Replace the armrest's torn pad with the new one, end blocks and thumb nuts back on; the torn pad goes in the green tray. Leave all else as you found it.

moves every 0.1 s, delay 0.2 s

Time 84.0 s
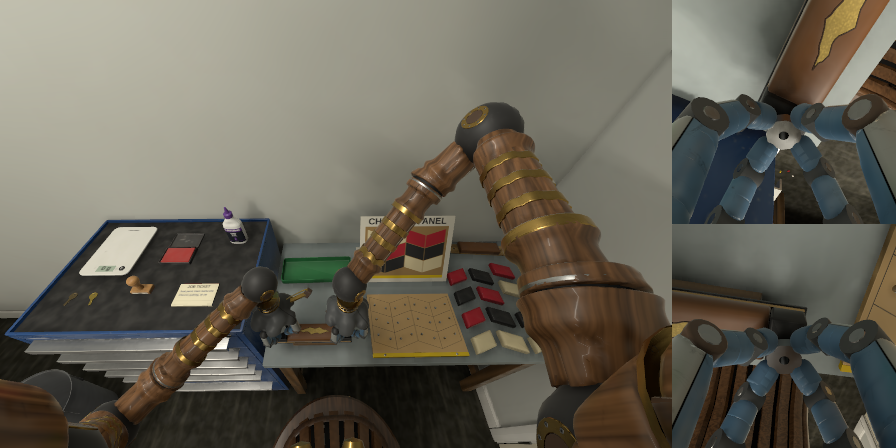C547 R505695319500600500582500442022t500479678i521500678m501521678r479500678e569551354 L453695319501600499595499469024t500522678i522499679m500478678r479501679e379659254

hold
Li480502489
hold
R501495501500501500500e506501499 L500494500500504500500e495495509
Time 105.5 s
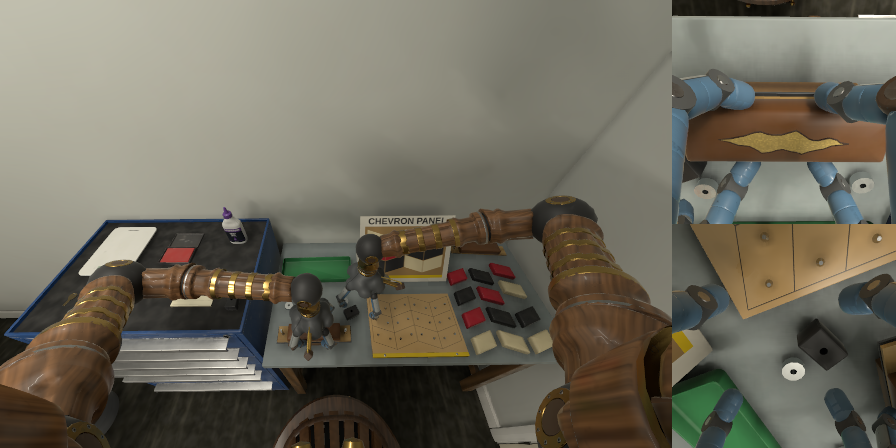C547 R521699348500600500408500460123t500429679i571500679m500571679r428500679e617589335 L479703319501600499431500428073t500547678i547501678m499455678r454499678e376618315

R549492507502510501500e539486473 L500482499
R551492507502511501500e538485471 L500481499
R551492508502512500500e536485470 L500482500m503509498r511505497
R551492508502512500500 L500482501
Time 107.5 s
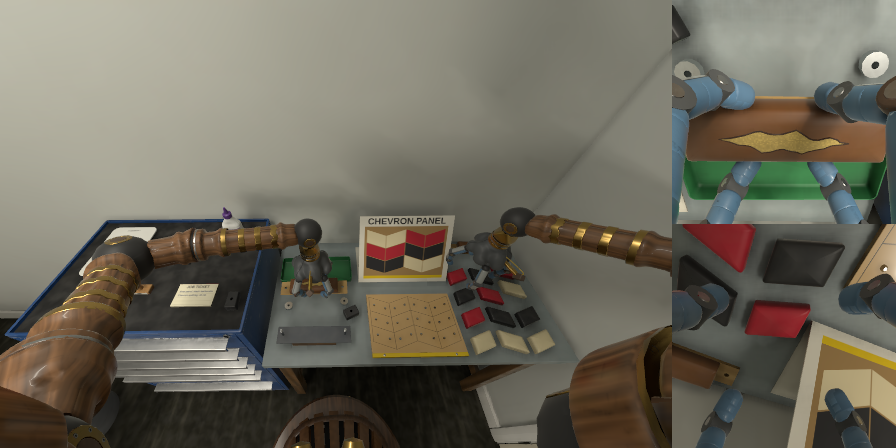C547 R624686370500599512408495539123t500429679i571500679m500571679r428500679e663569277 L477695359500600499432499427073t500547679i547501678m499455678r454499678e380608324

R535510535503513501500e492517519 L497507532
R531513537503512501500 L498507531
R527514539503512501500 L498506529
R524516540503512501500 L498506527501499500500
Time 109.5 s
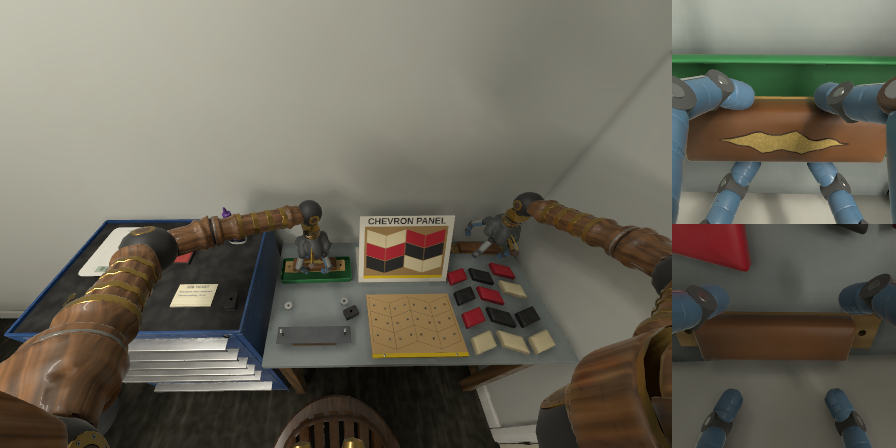C547 R656699407501598519433487573123t500429679i571500679m500571679r428500679e651588297 L476702385500600499433500426073t500547678i547501678m499455678r454499678e390607330

R501522502 L499515499
R500517500m497503500 L499512498
R499510499m496504500 L499508499
R498504499 L499503499
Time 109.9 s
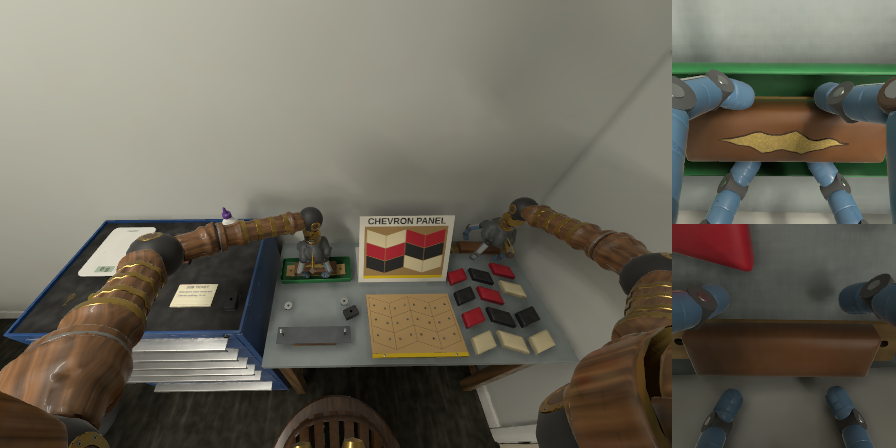C547 R658709410501598519432486572121t500429679i571500679m503569679r428500679e646596302 L476710385500600499433499426073t500547678i547501678m499455678r454499678e392612328

R498501500500501500500m496505500
hold
Rm496505499
Rt500503500i497500500m497499500r503500500
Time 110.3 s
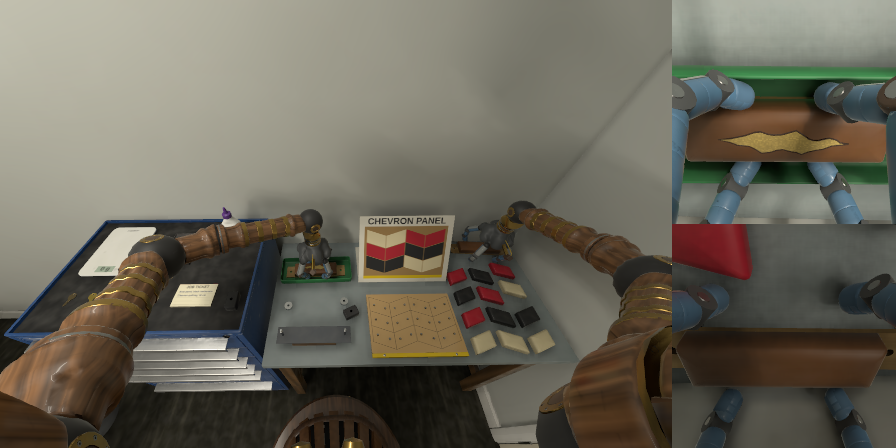C547 R658711410500598519432486572122t500429679i571500679m501570679r428500679e645597302 L476711385500600499433499426073t500547678i547501678m499455678r454499678e393613328

R499498500498501499500t500508500i492500500m498492500r508500500
R499498500497501499500t500512500i488500500m499488500r512500500e491498515
R499498500496501500500t500512500i488500500m499500500r512500500
R499498498496501500500t500513500i488500500m500504500r512500500
R498499497497500500500t500501500i498500500m500498500r501500500
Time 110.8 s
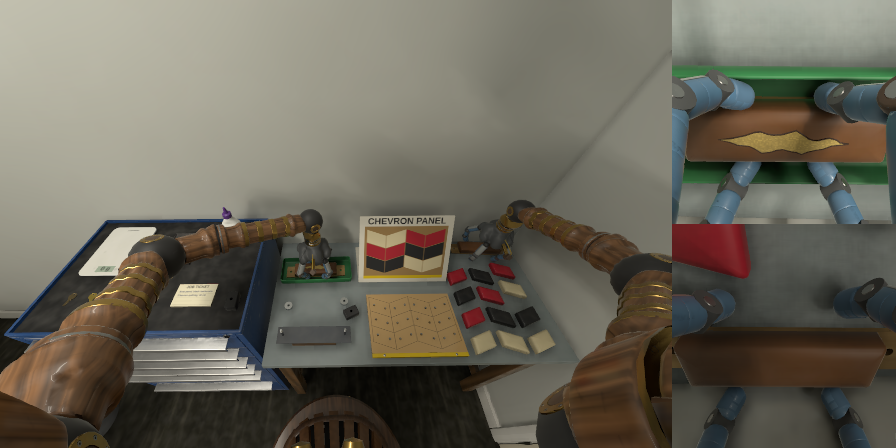C547 R658711410501598518433487573107t500436679i564500679m500563679r435500679e644597304 L476711385500600499433499426073t500547678i547501678m499455678r454499678e392613328

R499499498497500500500t500506497i490500497m500484497r510500497
R499499498496500500500t500520493i471500490m500463490r529500491
R499499498496500499500t500532488i457500481m500452481r544500482
R498498498497500499500t500528489i462501482m501461483r538499483
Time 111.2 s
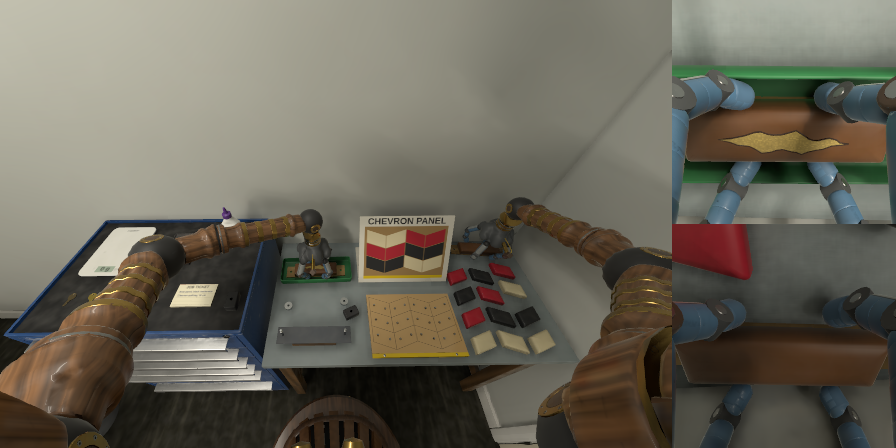C547 R658711410500599513433490573094t500445679i554500679m500559678r444500678e642597307 L476711385500600499433499426073t500547678i547501678m499455678r454499678e392613328

R499499497497500500500t500521492i474507489m507474490r527493489
R499502497496500500500t500512495i486508495m508484494r516491494
R498502497496500500500t500505498i495509499m509492498r507490498
R498503497496500500500t500499500i504509502m509501501r499489501
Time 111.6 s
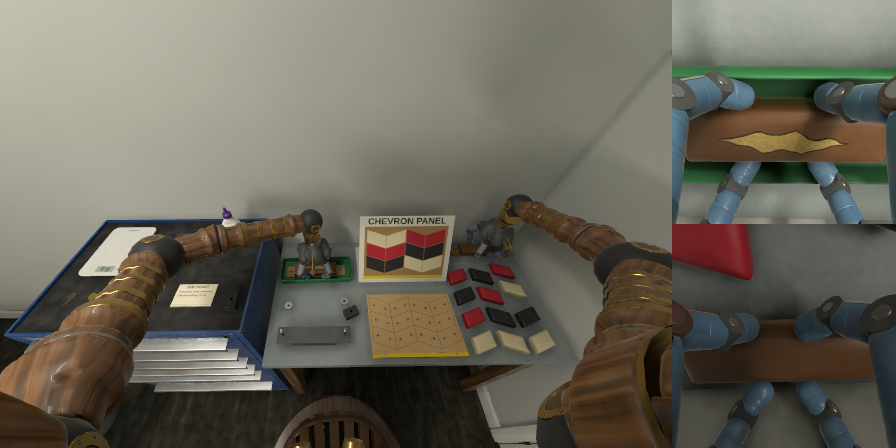C547 R658711410500600508433494574060t500459675i535491672m491538674r462510673e640596310 L476711385500600499433500426073t500547678i547501678m499455678r454499678e393613328

R498503496496500500500t500496501i508509503m509505502r494489502
R498504496495500500500t500495501i510508503m508509503r491490503
R498504496495500500500t500495502i508504502m507511504r489492504
Rt500496501i504500501m503507503r493497503
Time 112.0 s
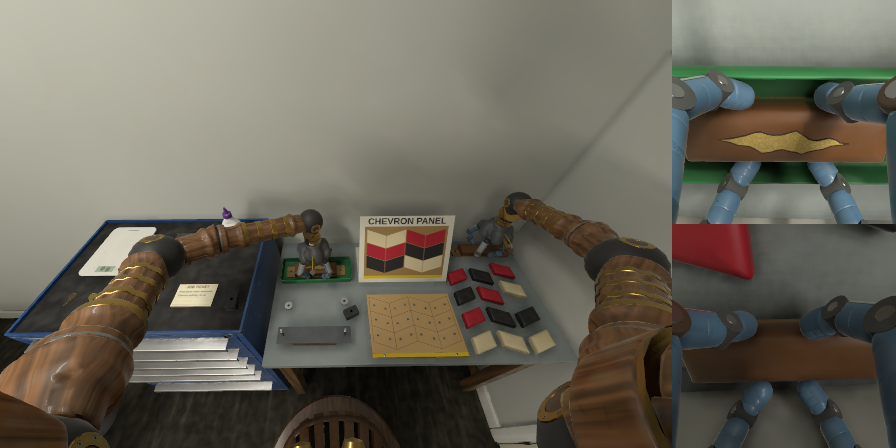C547 R659710410500600505433497574064t500456676i540494675m493539674r461509674e638597312 L476711385500600499433500426073t500547678i547501678m499455678r454499678e393613328

Rt500499500i499498500m500499500r501501500
Rt500506499i494503499m502493498r507498499
Ri493504499m502492498r508497498
Rt500507499i493503499m502492499r508497499
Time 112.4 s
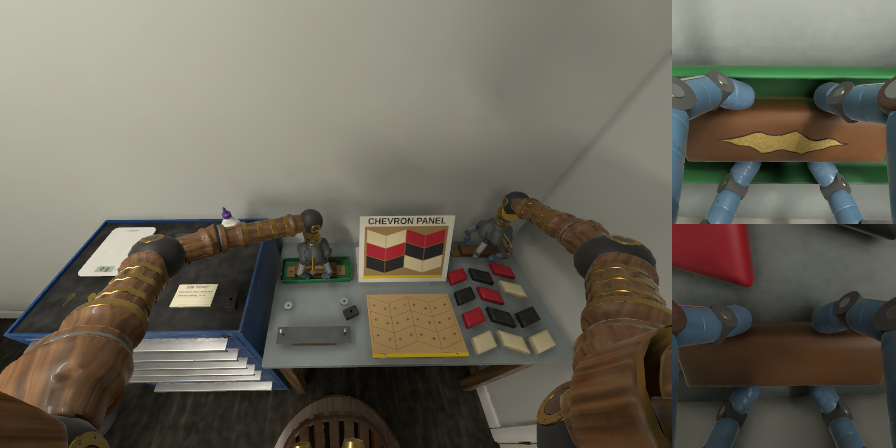C547 R658712408500600500433499574079t500451677i547496677m498549678r451503677e635598315 L476711384500600499433499426073t500547678i547501678m499455678r454499678e392613328

Rt500507499i491502498m502490498r508498498
R500497499t500507498r509498497
R500497498i492501498r509498498
Rt500504499i496502499m502495499r505498499
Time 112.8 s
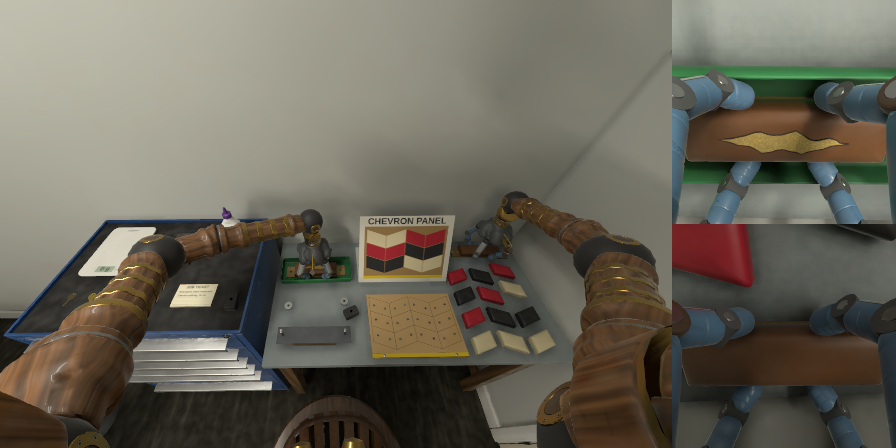C547 R658712408500600500433500574073t500454678i544498677m498546678r454503677e635598315 L476711385500600499433499426073t500547678i547501678m499455678r454499678e392613328

Rt500501500i498502500m502498500r502498500
Rt500501500i500502500m502499500r500497500
Rt500499500i501502500m502500500r499498500
Rt500502499i497502499m502496499r503498499 Lt500496499i495496499m504505499r505504499
Rt500506499i492502498m501492498r508498498 Lt500500499i499500500m500501500r501500500
Rt500506498 Lt500501500i501500500m500499500r499500500
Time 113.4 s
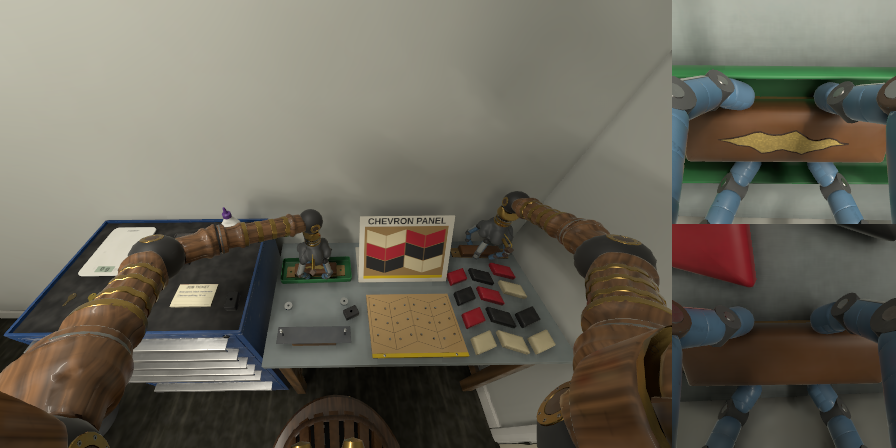C547 R658712408500600500433500574074t500453678i546497678m498547678r453503678e635598315 L476711385500600499433499426073t500547678i547501678m499454678r454499679e392613328

Lt500502500i502500500m501498500r499501500
Lt500502500i503499500m501498500r498501500
Ri493501498 Lm501498500
Lt500501500
Rm502493498 Li502499500
L499494499t500499500
L499484499e499491504
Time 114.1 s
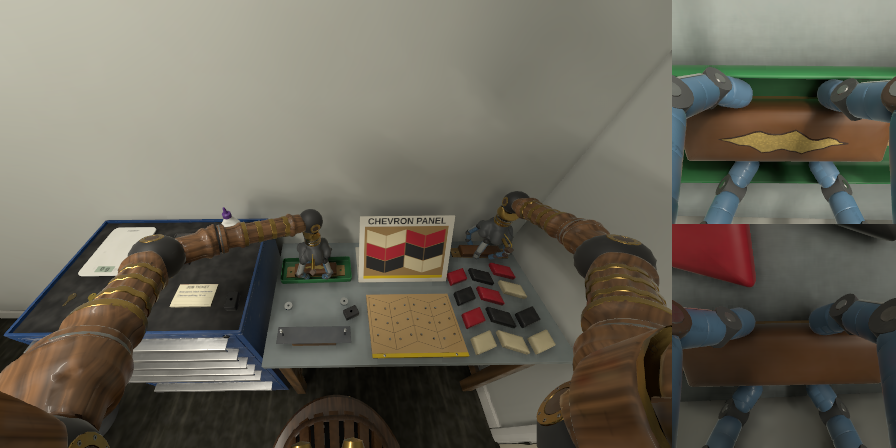C547 R658712408500600500433500574072t500454678i544497677m498546678r454503678e635598315 L476711385500600499433499426080t500551678i550501678m499451679r451499679e392613328

L499477499501502500500e497487505
L498476498500505500500m500499500r498500500e496487504
R499491497 L496478496499509500500t500501500m500498500e495488503
R499478495 L493479494500512500500m501498500r498501500e492487502
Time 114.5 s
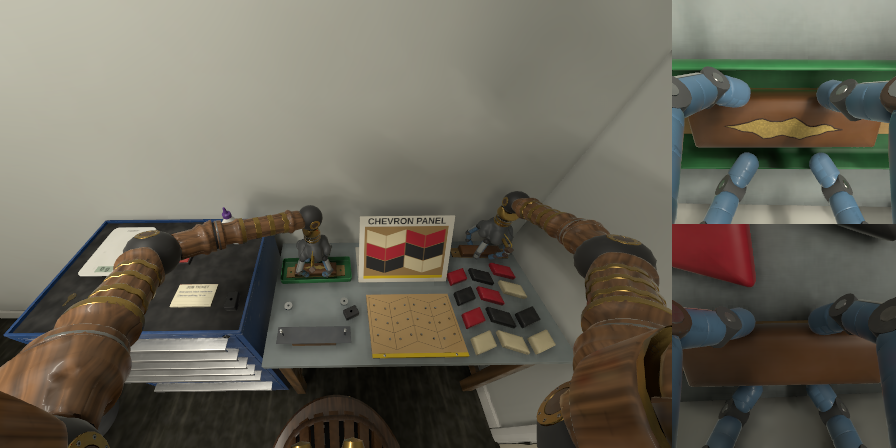C547 R658712408500600500433500574072t500454678i544496677m498546678r454503678e635598315 L476705385500600500432500427079t500550678i551500678m499451679r451499679e391609329

R499469486 L492481492500514500500e490487500
R499466471 L490482491500514500500t500501501e491488500
R498468461e532474465 L489483490499514500500e490489499
R493471455500499501500e530475462 L489483489499515500500e489488499
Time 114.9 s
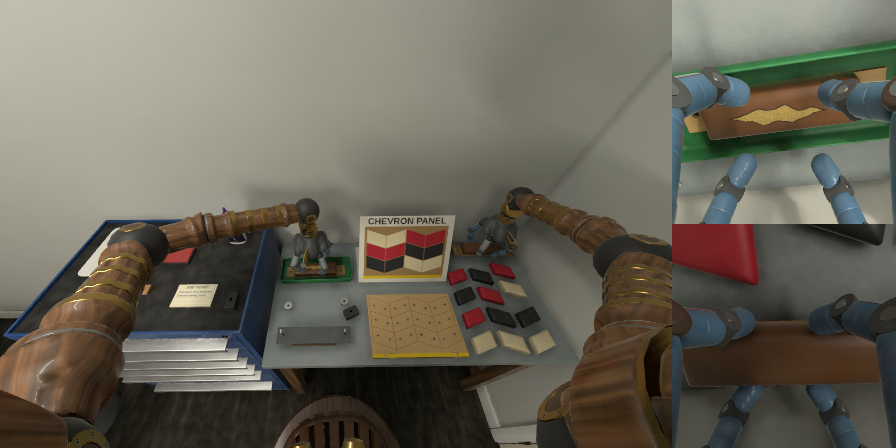C547 R658704406500600500433500574072t500454678i544496677m498546678r454503678e641592309 L474696382500600500420500440082t500551678i551500678m500449679r449500679e386603329

R485475454499499501500e525478462 L488484489500516500500e489488498
R475479456e519481467 L487484489500516500500e488488497
R465483461499499501500e513484474 L486484489499516500500e488487497
R458488466e509488482 L486485488499516500500e488487496
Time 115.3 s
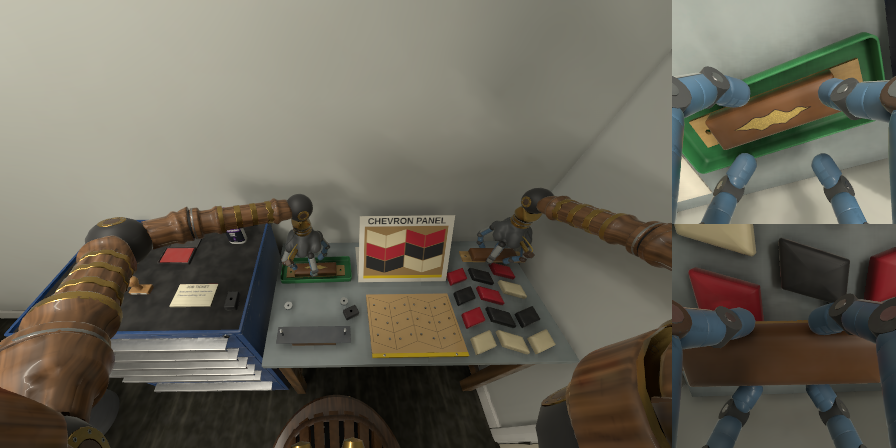C547 R654691386501600501432500574072t500454678i544496677m498546678r454503678e658577287 L468688378500600500407500463083t500551679i551500678m500449679r449500679e377596327

R454492470e505491490 L486485488500515500500e487488495
R451494474e502494496 L487485488500515500500e488488495
R449496477e500498501 L486485488499516500500e488487495
R449498480499499501500e498499506 L486486487499516500500
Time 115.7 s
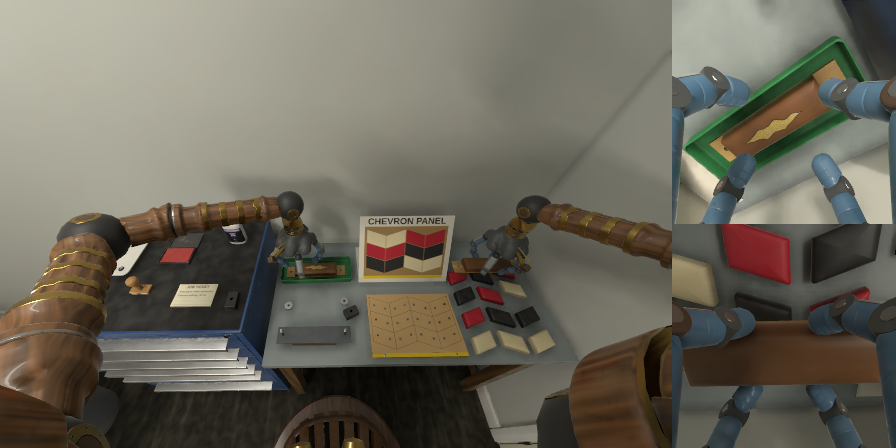C547 R638687373501600501432500573072t500454678i544496677m498546678r454503678e662572280 L464682374500600500401500484083t500551679i551500678m500449679r449500679e372592325

R448500481e496502511 L486487487500515500500
R447499481e495503513 L486487488500515500500
R447499481 L485487487499516500500
R448499482 L485488486499516500500
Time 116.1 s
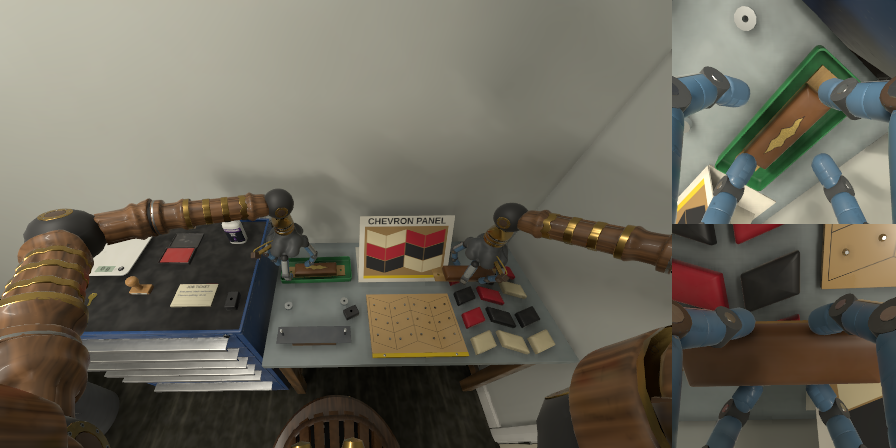C547 R616686364501600500431500573072t500454678i544496677m498546678r454503678e661570281 L458676369500600500400500508083t500551679i551500678m500449679r449500679e366586322

R448499482500499500500i493503498r507499498 L485489486500515500500
R447499482e489509523 L485489487500515500500
R448499481499499501500e487510525 L485490486500516500500
R448499481e486513525 L484490486500516500500
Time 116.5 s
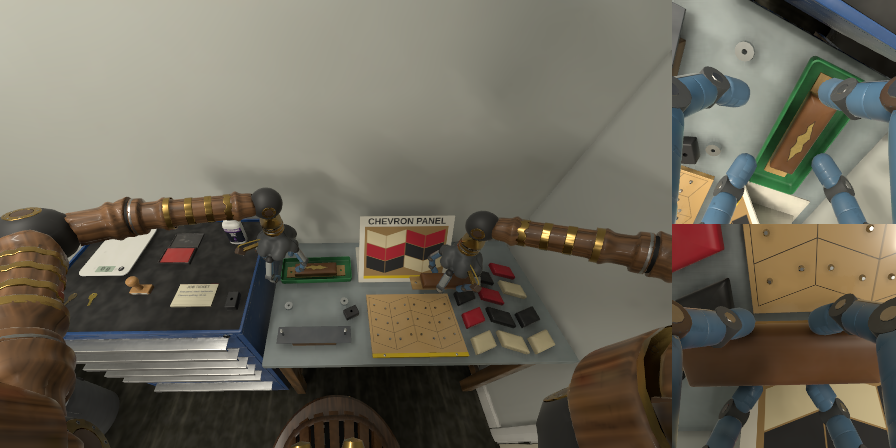C547 R593686357501600501431500572072t500454678i544496677m498546678r454504678e659574287 L452671363500600500405500532083t500551679i551500678m500449679r449500679e359581317

R448499482e483514528 L484490486499515500500
R448499482e480516530 L485491486499515500500
R449500482500499500500e478517531 L485492486500516500500
R448500481e475518532 L484492486500516500500
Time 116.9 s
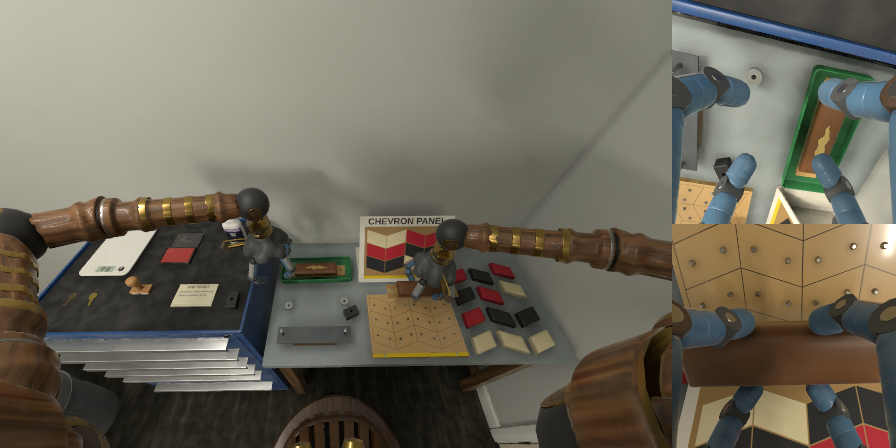C547 R570686349500600500430500572072t500454678i544497677m498546678r454504677e653579298 L445667358500600500416500554083t500551679i551500678m500449679r449500679e353576312

R449499481e471518533 L484492485500515500500
R448499481e468519533 L484493485500515500500
R448499482500499501500e464519533 L484494485499516500500
R449500482 L484494484499516500500
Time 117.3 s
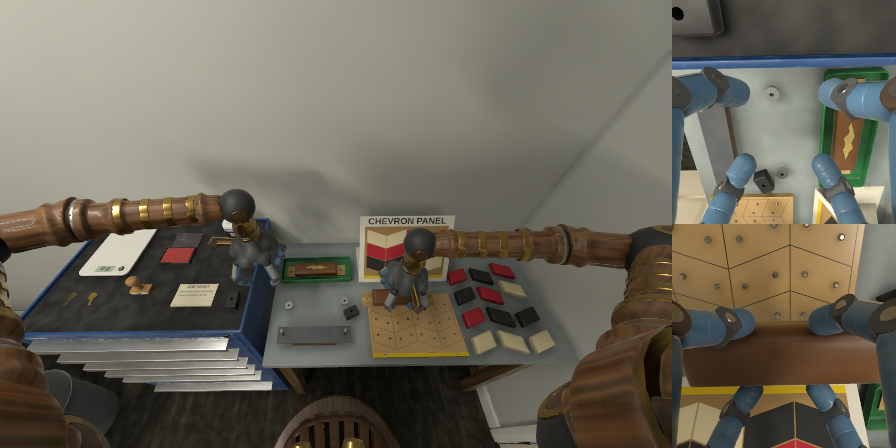C547 R548686341500600500430500571072t500454678i544497677m498546678r454504677e643586312 L439663352500600500432500573083t500551679i551500678m500449679r449500679e347571305

R449500482 L484494485500515500500
R449499481 L485494485500515500500
R449499481500499500500e452518529 L484495485500516500500
R449499482e449516527 L484496484500516500500
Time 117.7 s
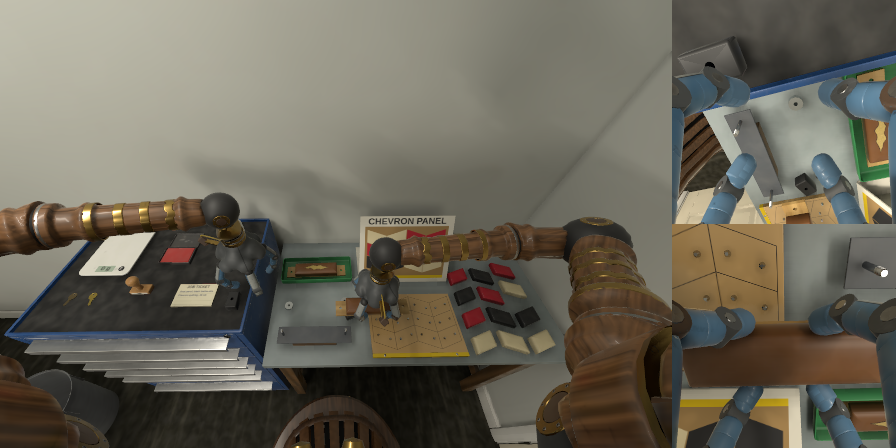C547 R522687332500600500429500571072t500454678i544497677m498546678r454504677e621598329 L431661345500600500454500589083t500551679i551500678m500449679r449500679e341566295

R449500482e448518522 L484496484500515500500
R450500482500499501500e448515519 L484497484500515500500
R450500481 L484497484500515500500
R450499482 L485497484500515500500
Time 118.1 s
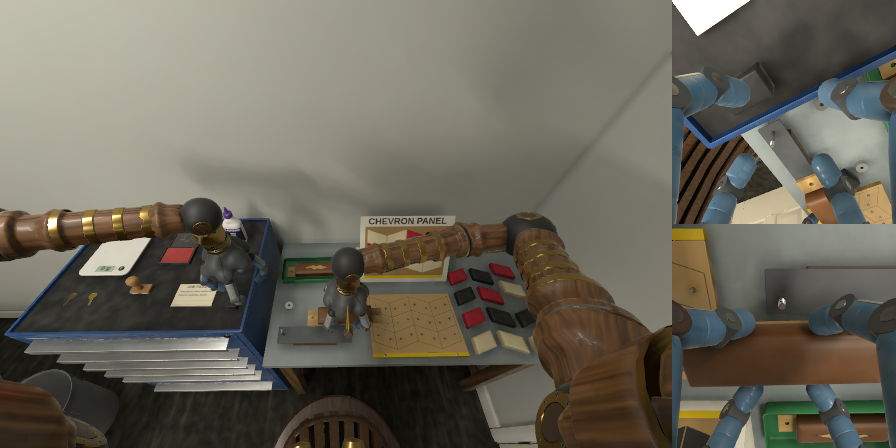C547 R499687325501600500429501570072t500454678i544497677m498546678r454504677e598605339 L424659338501600500477500597083t500551679i551500678m500449679r449500679e336562286

R459499484t500504499m503493497r507497498 L488498487500512500500e496490487
R479499491 L495499493500506500500e500495496
hold
hold
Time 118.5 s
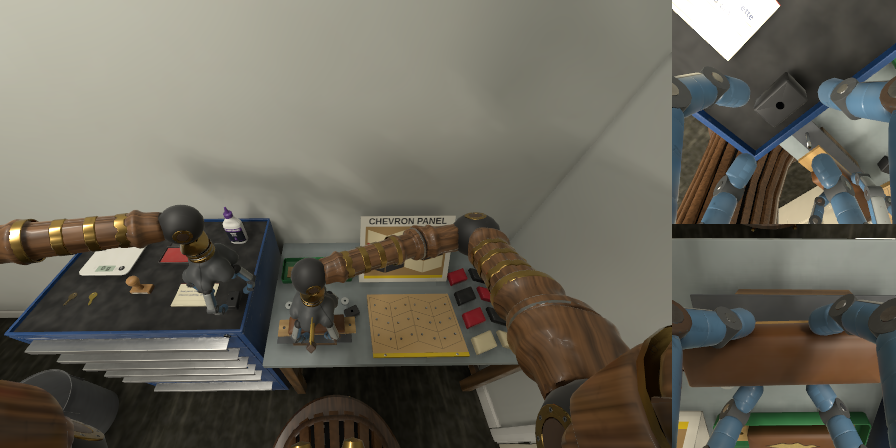C547 R481687318501600499428501570072t500454678i544497677m498546678r454504677e582609343 L418659333501600500496500600083t500551679i551500678m500449679r449500679e333558279

hold
L500499499500500500500
hold
R500500499
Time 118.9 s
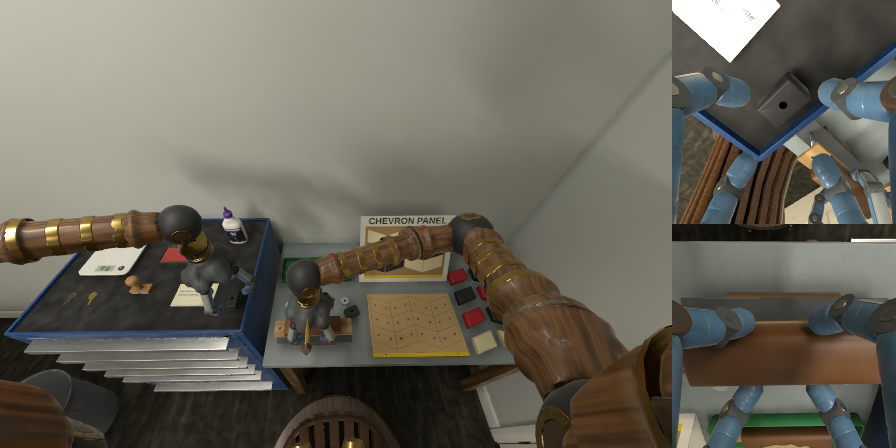C547 R479686318500600500428500570072t500454678i544497677m498545677r454504677e580610343 L418658332501600500498500600083t500551679i551500678m500449679r449500679e333558279

R502501499
L502499499
hold
hold
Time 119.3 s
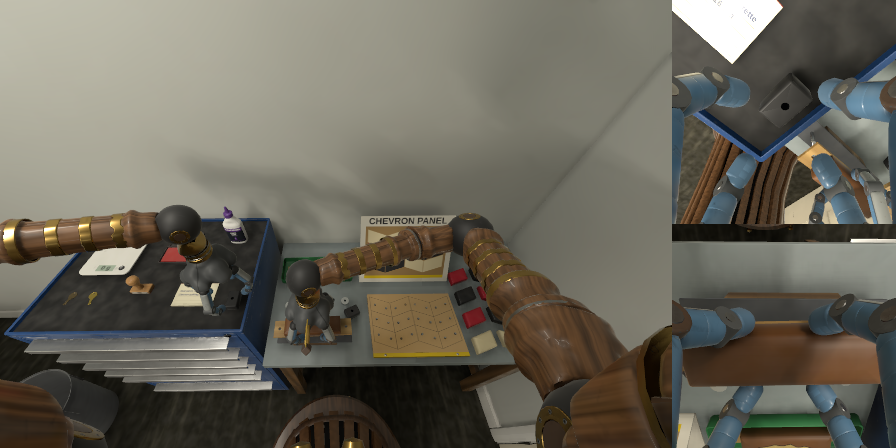C547 R480687318500600500428500570072t500454678i544497677m498546677r454504677e581610343 L418658333501600500498500600083t500551679i551500678m500449679r449500679e333558279

R500500500
R500502500500501500500
R501503499
R501503499501501500500
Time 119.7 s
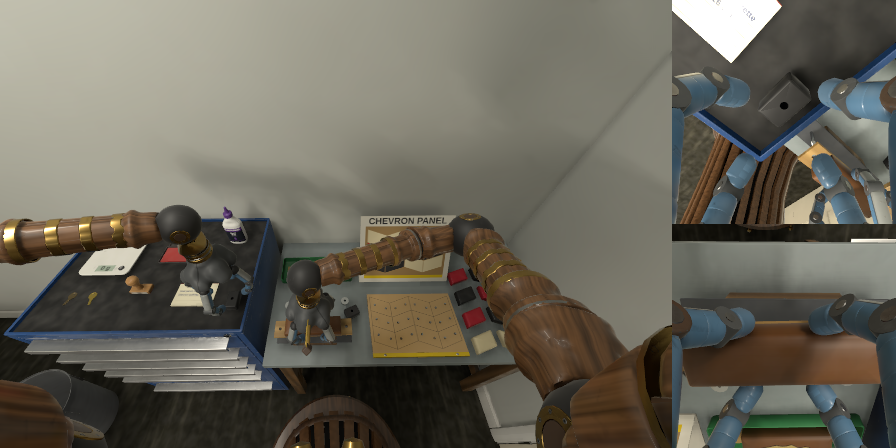C547 R480687318500600500428500570072t500454678i544497677m498546677r454504677e580610343 L417658332501600500498500600083t500551679i551500678m500449679r449500679e333558279

R501503500
R501503500500501500500
R501503499
R501503499
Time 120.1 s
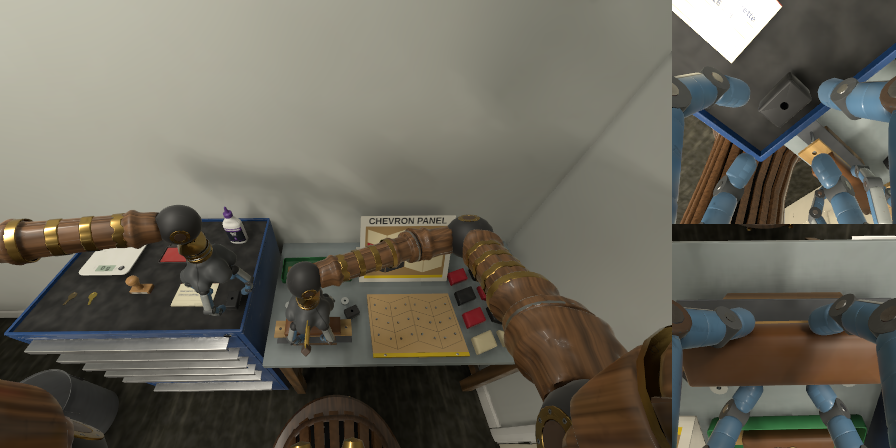C547 R480689318500600500429500571072t500454678i544497677m498546677r454504677e580611343 L418658332501600500498500600083t500551679i551500678m500449679r449500679e333558279

R501503499
R501503499
R501504499
R501503499e499499500
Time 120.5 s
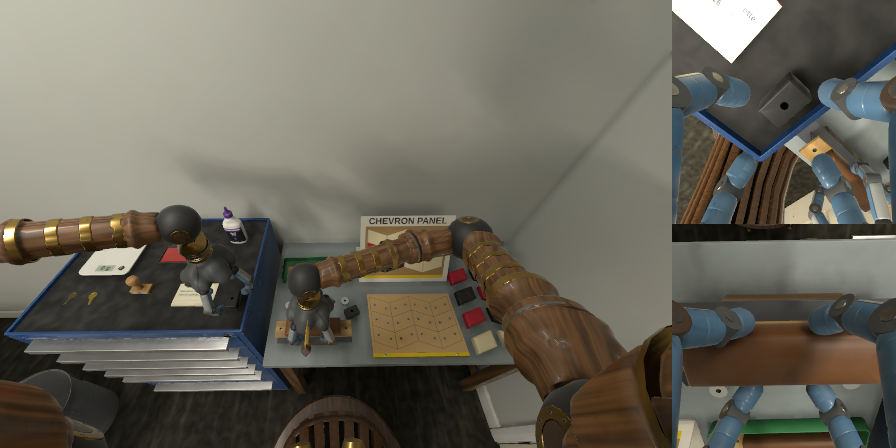C547 R480690318500600500430500571072t500454678i544497677m498546677r454504677e580612342 L418658332501600500498500600083t500551679i551500678m500449679r449500679e333558279

R501501499e499498500
Re500499500
hold
hold
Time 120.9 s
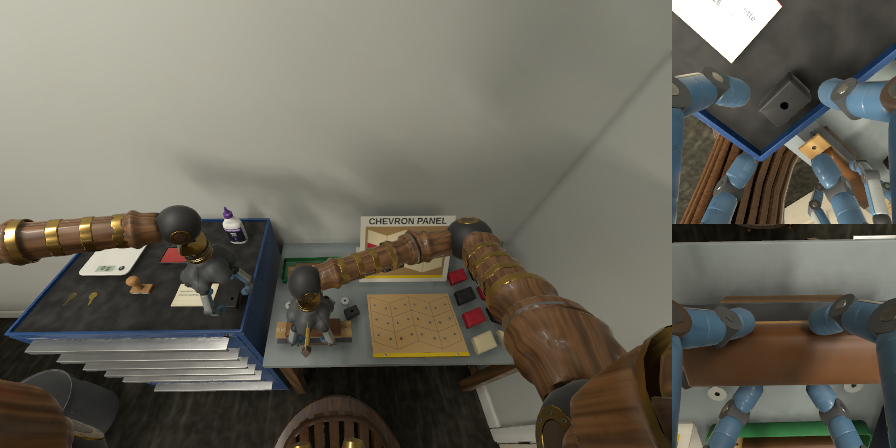C547 R480692319500600500430500571072t500454678i544497677m498546677r454504677e580612342 L418658332501600500498500600083t500551679i551500678m500449679r449500679e333558279

hold
Ri493504497m503494498r506497498
hold
R502499499
hold
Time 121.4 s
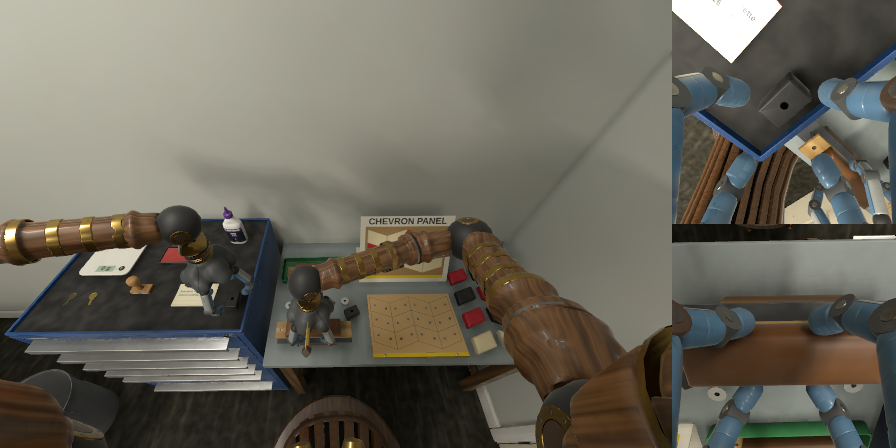C547 R480692318500600500430500571072t500454678i544497677m498546677r454504677e580612342 L418658332501600500498500600083t500551679i551500678m500449679r449500679e333558279

hold
hold
R501506499
R501512499
R501514499
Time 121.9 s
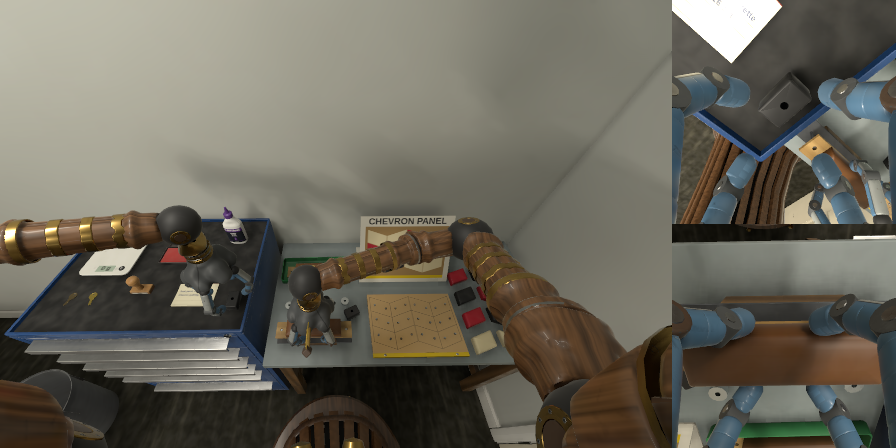C547 R480692318500600500430500571072t500454678i544497677m498546677r454504677e581612342 L418658332501600500498500600083t500551679i551500678m500449679r449500679e333558279

R501514500
R501514500500501500500
R501513499e499504498
R501510498e499502499
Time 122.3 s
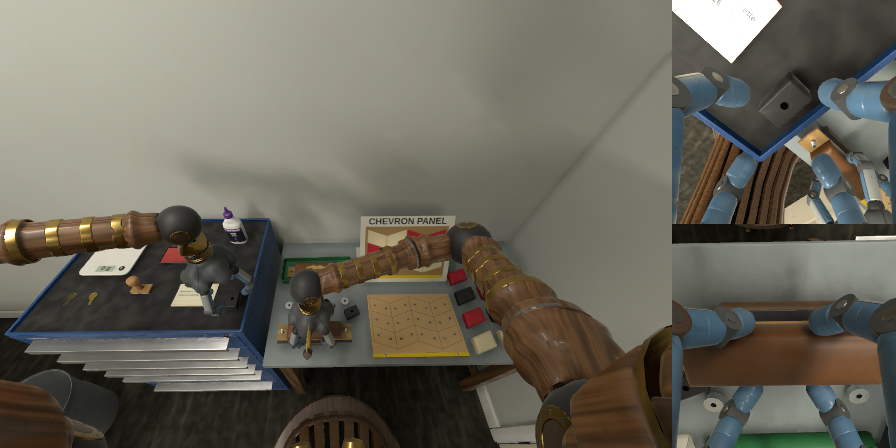C547 R480699319500600500430500571072t500454678i544497677m498546677r454504677e581616340 L418658332501600500498500600083t500551679i551500678m500449679r449500679e333558279

R501506499
Ri493503498m503494499
R501501499
hold
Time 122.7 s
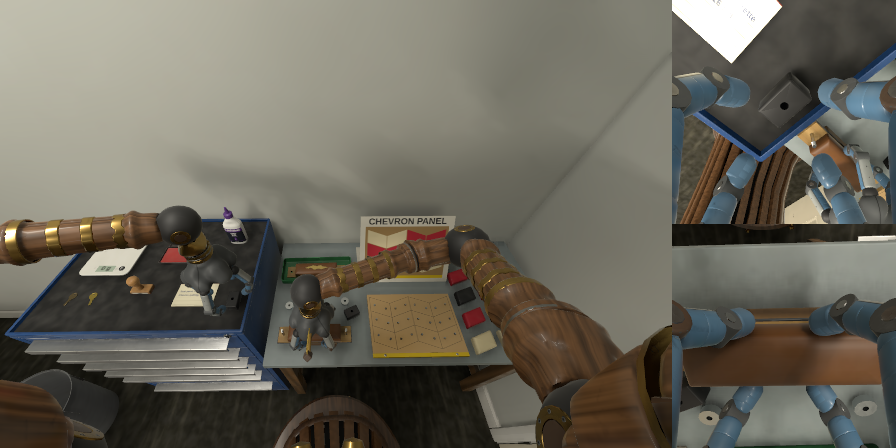C547 R480703318500600500430501572072t500454678i544497677m498546677r454504677e580617340 L418659332501600500498500600083t500551679i551500678m500449679r449500679e333558279

hold
Rt500503499i495502499m502495499r505498499
Rt500501500i498501500m501498500r502499500
Rt500499500i501500500m500501500r499500500
Rt500499500r499500500
Rt500498500i502501500m501502500r498499500
Rt500497500i503501500m501503500r497499500
Rt500496500i504501500m501505500r496499500
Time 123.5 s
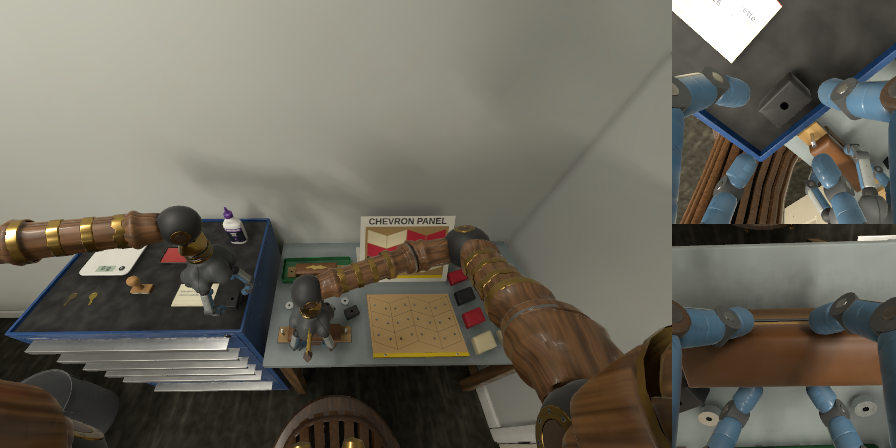C547 R480703319500600500430500572074t500453678i545496677m497547678r453505677e580617340 L418659333501600500498500600083t500551679i551500678m500449679r449500679e333558279

Rm500503500
Rt500498500i503501500m500503500r498499500
Rt500498501i504502502m501502501r498498501
R501498499t500498501i504502502m502502501r497497501
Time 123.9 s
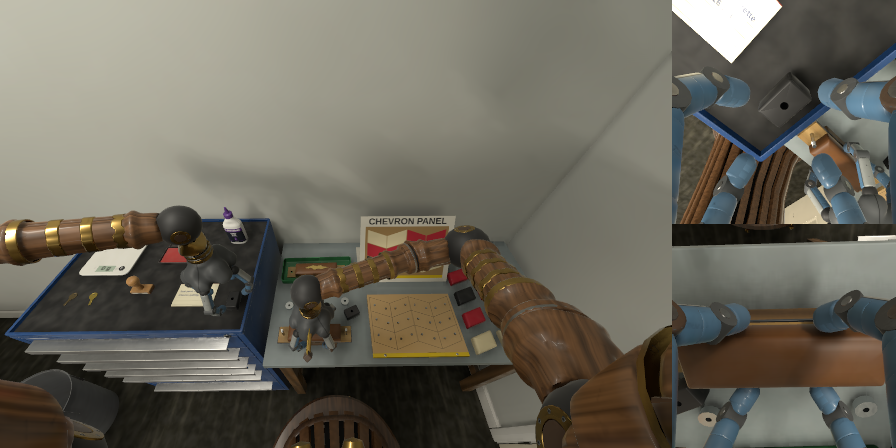C547 R480704318500600500430500572083t500449678i549497677m498551678r449504677e580617340 L418659332501600500498500600083t500551679i551500678m500449679r449500679e333558279

R501490499i503502501m502502501
R501480500t500499500
R501472500i501501500
R501470499e499486507
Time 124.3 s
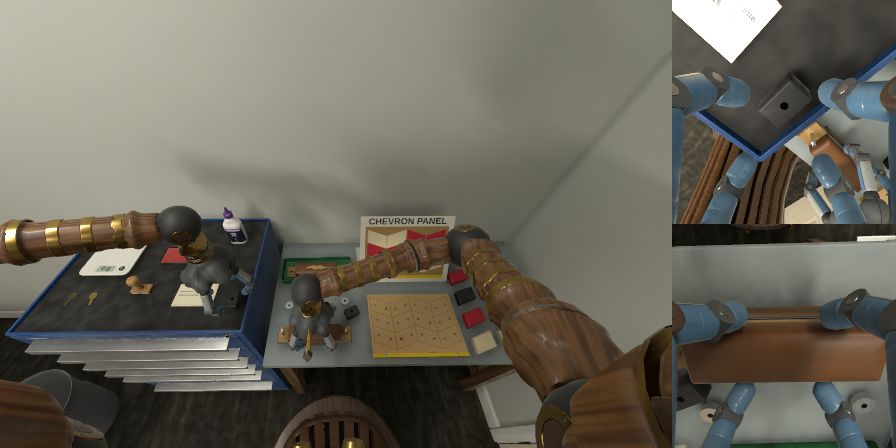C547 R480701318500600500430500572087t500447679i553499679m500553679r447501678e580617340 L418659332501600500498500600083t500551679i551500678m500449679r449500679e333558279

R501481499
R501494499
hold
hold
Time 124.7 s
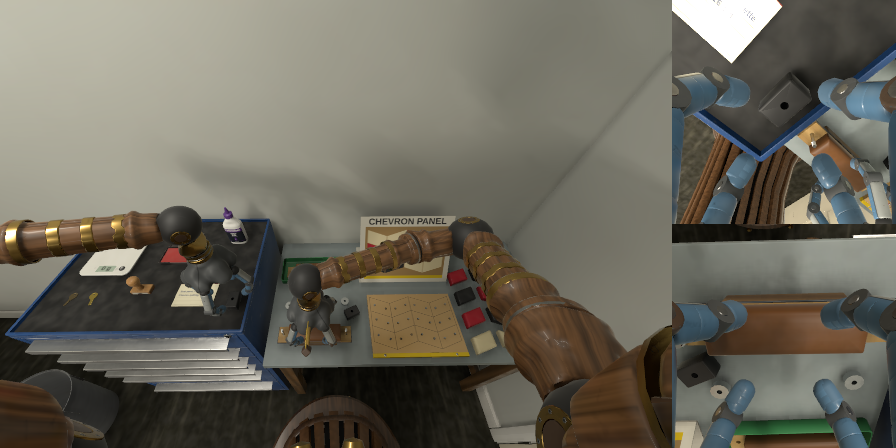C547 R480691319500600500430500572088t500446679i553500678m500554679r446500678e581612342 L418659332501600500498500600083t500551679i551500678m500449679r449500679e333558279

Lt500494500i498500501m500503501r502500501
hold
Lt500495500i498500501m500503500r505500499
Li497500500m500504499r506500498
Li496500500r506500499
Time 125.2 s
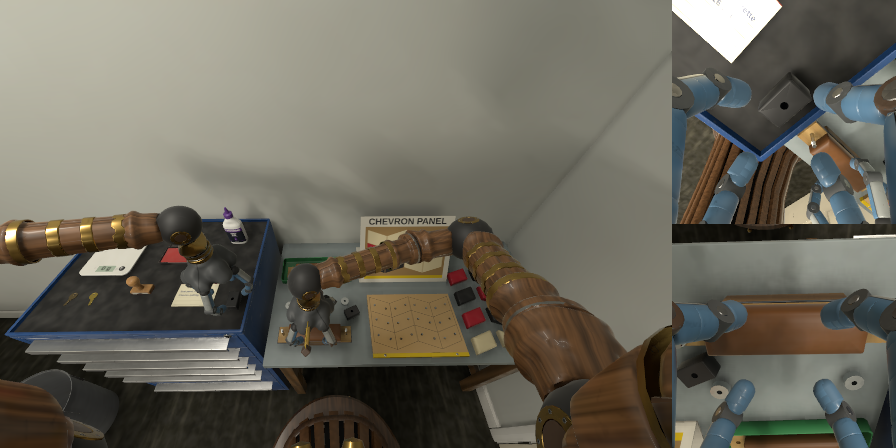C547 R480691319500600500430500572088t500446679i553500678m500554679r446500678e581612342 L418659332501600500498500600075t500546679i550500679m500451680r450500680e333558279

Li496500500m500503500r506500499
Li496500500r506500498
Li496500499r506500498
Lr506500498
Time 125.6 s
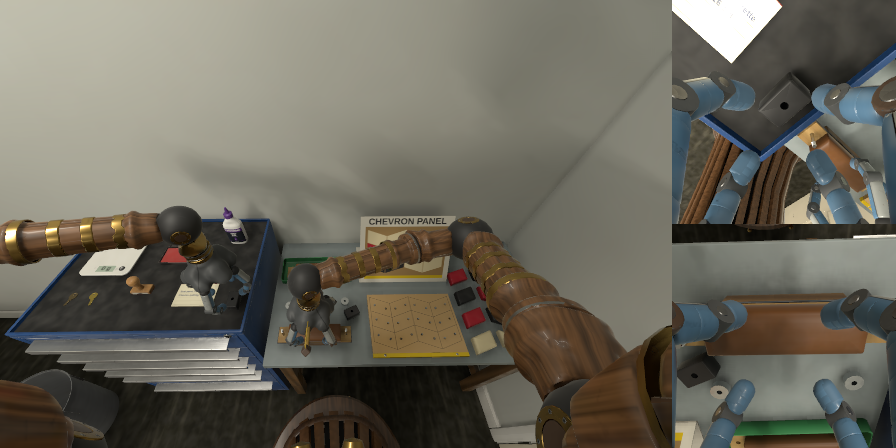C547 R480691319500600500430500572088t500446679i553500678m500554679r446500678e581612342 L418659332501600500498500600071t500545679i546500679m500455679r458500678e333558279

Lr505500498
Lr505500498
Lr505500498
Lr505500498
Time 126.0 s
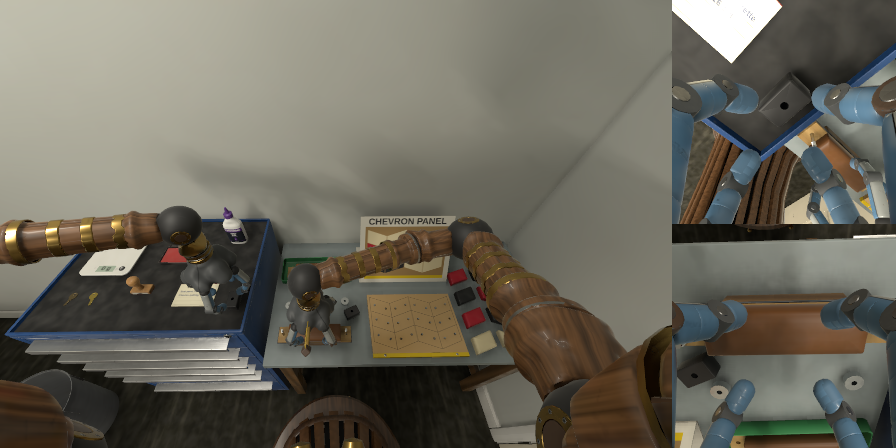C547 R480691319500600500430500572088t500446679i553500678m500554679r446500678e581612342 L418659332501600500498500600070t500545679i543500679m500455679r464500675e333558279

Lr505500498
L502499499r505500498
Lr505500498
L502499499r505500498
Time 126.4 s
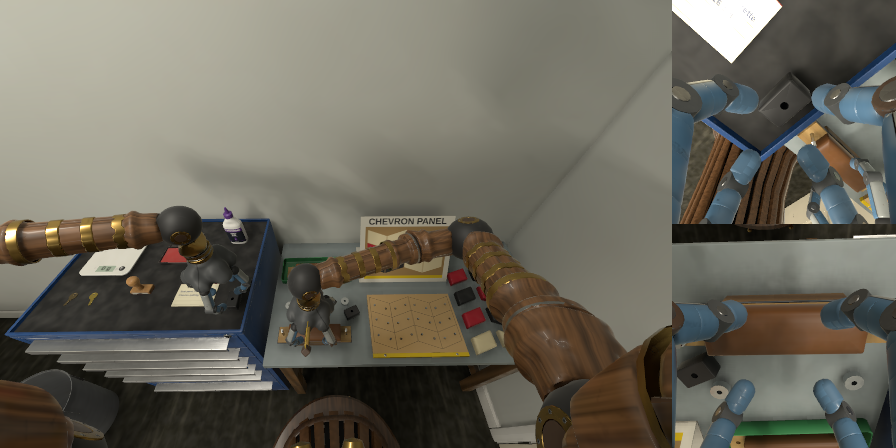C547 R480691319500600500430500572088t500446679i553500678m500554679r446500678e581612342 L418659332501600500498500600070t500545679i543500679m500455679r470500673e333558279

Lr505500498
Lr505500498
Lr505500498
Rt500509500i489500500m500491500r508500502 Lr505500497
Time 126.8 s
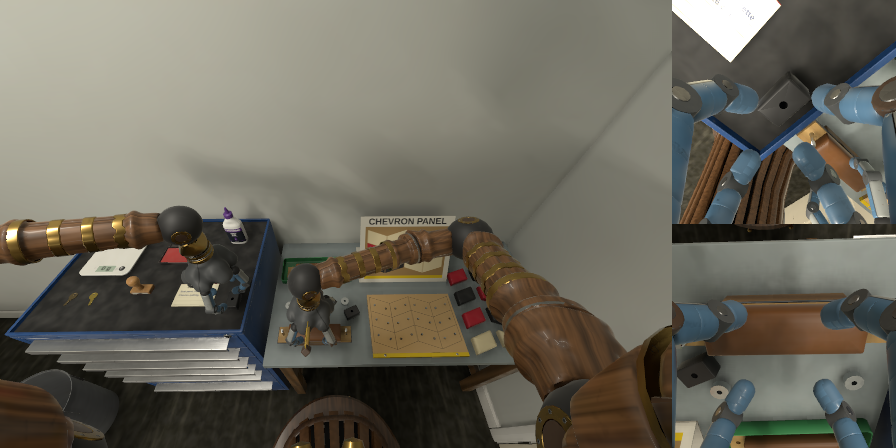C547 R480691319500600500430500572088t500446679i553500678m500554679r446500678e581612342 L418659332501600500498500600070t500545679i543500679m500455679r476500671e333558279

Lr505500497
Rr518500495 Lr505500497
Rr518500494 Lr505500497
Rr517500493 Lr505500497
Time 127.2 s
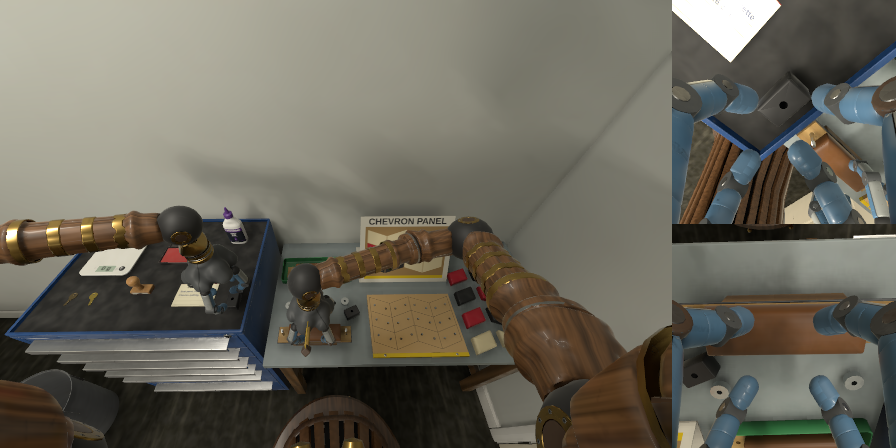C547 R480691319500600500430500572073t500454679i545500679m500546679r453500680e581612342 L418659332501600500498500600070t500545679i543500679m500455679r482500667e333558279

Rr517500492 Lr505500497
Rr516500491 Lr505500497
Rr515500491 Lr505500497
Rr515500490 Lr504500497
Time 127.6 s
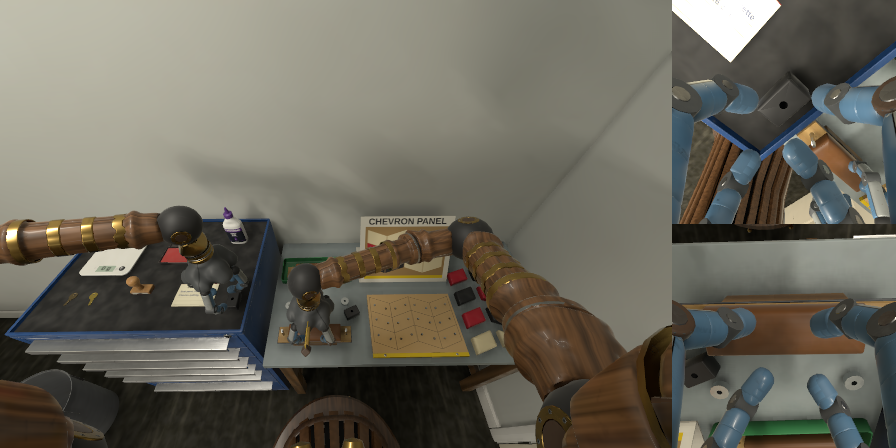C547 R480691319500600500430500572070t500455679i543500678m500545679r476500670e581612342 L418659332501600500498500600070t500545679i543500679m500455679r488500664e333558279

Rr514500489 Lr504500497
Rr513500488 Lr504500497
Rr512500488 Lr504500497
Rr511500487 Lr504500497
